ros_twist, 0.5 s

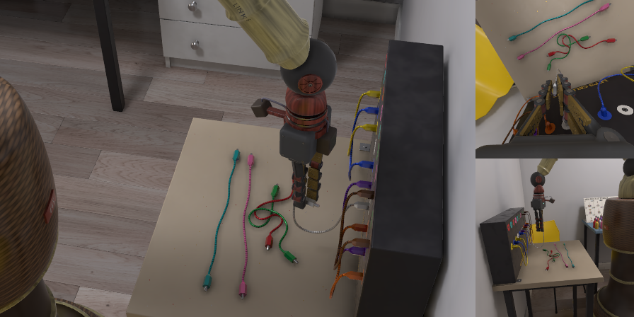R 650 19 925, 3 -2 -100, 41 91 -1, 12. Camera 603 -798 1878, -5 68 -73, 100 7 -1

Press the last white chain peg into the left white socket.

twist: {linear: {x: 0.098, y: 0.218, z: 0.033}, angular: {x: 0.00, y: 0.00, z: 0.60}}
gripper: {position: 0.000}
